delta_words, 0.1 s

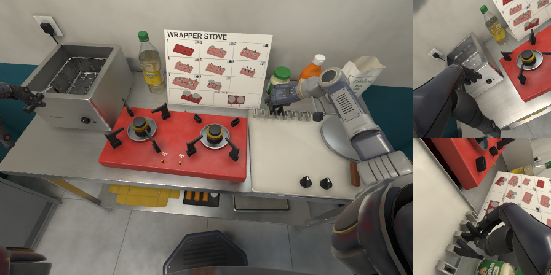R 277 590 532, 3 91 41, -100 0 7, 1, tips 15 38 124, 24 54 126, 6 54 125, -10 40 61, -21 40 55. L -424 354 270, 0 100 0, -8 0 -100, 96, tips 15 12 123, 21 -106 124, 4 -106 125, -13 -107 122, -28 -104 102. Base. Head -7 57. Camera 665, 0 84 54, 100 0 0

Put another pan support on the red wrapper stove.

R right 1 up 21 tipaway 0 close 1t501512496i498493498m500495497r500501497l500500499 L right 0 tipaway 0 B500500500
